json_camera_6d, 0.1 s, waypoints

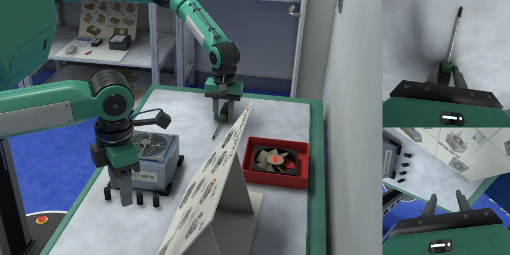R -136 122 947, 1 86 52, 46 45 -76, 50. L 101 -36 1551, 1 85 53, -96 -14 23, 35. Base. Camera 795, 0 -86 -52
{"right": {"position": [-0.136, 0.122, 0.947], "rotation": [0.889, -0.244, 0.387, 0.457, 0.454, -0.765], "gripper": 0.050}, "left": {"position": [0.101, -0.036, 1.551], "rotation": [-0.270, 0.517, -0.813, -0.963, -0.138, 0.232], "gripper": 0.035}, "base": [0.000, 0.000, 0.000]}

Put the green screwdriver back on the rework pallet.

{"right": {"position": [-0.136, 0.122, 0.947], "rotation": [0.889, -0.245, 0.386, 0.457, 0.454, -0.764], "gripper": 0.050}, "left": {"position": [0.101, -0.037, 1.551], "rotation": [-0.273, 0.517, -0.812, -0.962, -0.138, 0.235], "gripper": 0.050}, "base": [0.000, 0.000, 0.000]}
